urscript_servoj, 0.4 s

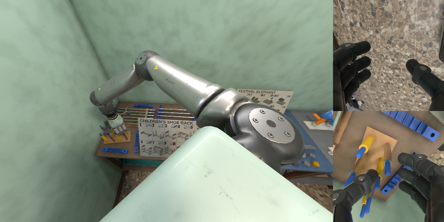R joints 93 6 -127 70 -55 15 -17, 589 -63 951, -1 1 -100, -100 10 1, 27, tips 0 -24 145, 23 22 146, 0 22 146, -23 22 146. L joints -7 12 -124 27 -12 -22 -107, -193 316 524, -32 25 -91, 50 -77 -39, 50, tips 0 34 145, 23 -33 147, 0 -33 147, -23 -33 147. Torso joints 894. Base. Head -41 52. Camera 110 -49 1615, 46 -41 -78, -66 -75 0
servoj([1.6177, 0.1027, -2.2230, 1.2221, -0.9574, 0.2636, -0.2904]) # right
rq_move(200) # right
set_thumb([0.000, -0.024, 0.145]) # right
set_index([0.023, 0.022, 0.146]) # right
set_middle([0.000, 0.022, 0.146]) # right
set_ring([-0.023, 0.022, 0.146]) # right
servoj([-0.1225, 0.2148, -2.1607, 0.4665, -0.2160, -0.3790, -1.8673]) # left
rq_move(154) # left
set_thumb([0.000, 0.034, 0.145]) # left
set_index([0.023, -0.033, 0.147]) # left
set_middle([0.000, -0.033, 0.147]) # left
set_ring([-0.023, -0.033, 0.147]) # left
set_torso([0.894])
set_base([0.000, 0.000, 0.0000])
set_head([-0.7218, 0.9007])

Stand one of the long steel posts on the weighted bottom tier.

servoj([1.5146, 0.0834, -2.2039, 1.1197, -0.9534, 0.2204, -0.3518]) # right
rq_move(198) # right
servoj([-0.1247, 0.2119, -2.1604, 0.4588, -0.2151, -0.3752, -1.8681]) # left
set_thumb([0.000, 0.035, 0.145]) # left
set_base([0.000, 0.000, -0.0001])
set_head([-0.7205, 0.9001])
